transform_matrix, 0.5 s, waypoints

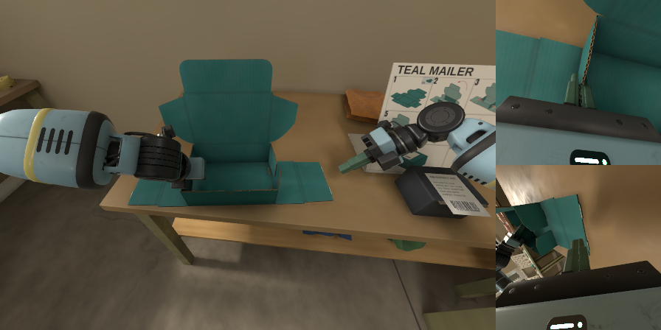R 557 -265 57, -1 70 -71, 2 -71 -70, 0. L 559 161 27, 53 2 -85, 3 -100 0, 2. Base. Head 0 48. Camera 226 0 438, 67 0 -74, 0 -100 0
right matrix: 1.000 0.024 -0.012 0.557 0.025 -0.709 0.705 -0.265 0.009 -0.705 -0.709 0.057; gripper: 0.000
left matrix: 0.849 0.029 0.528 0.559 0.025 -1.000 0.015 0.161 0.528 0.000 -0.849 0.027; gripper: 0.002
base: 0.000 0.000 0.000
head: 0.001 0.836

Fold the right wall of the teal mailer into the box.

right matrix: 0.999 0.025 -0.027 0.559 0.036 -0.647 0.761 -0.262 0.001 -0.762 -0.648 0.024
left matrix: 0.842 0.030 0.538 0.559 0.075 -0.995 -0.062 0.164 0.534 0.092 -0.840 0.028; gripper: 0.003
